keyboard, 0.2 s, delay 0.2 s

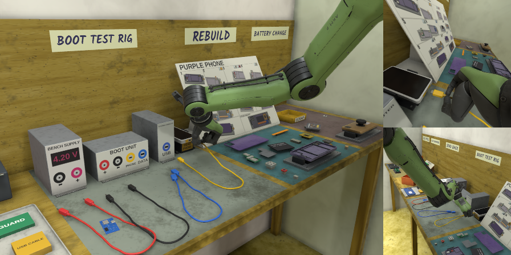R 29 380 960, -28 92 28, 78 5 63, 0, tips 18 37 106, 19 52 108, 6 44 67, -10 42 59. Base. Camera 426, 0 32 95, 100 0 0

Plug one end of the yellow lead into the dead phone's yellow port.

-
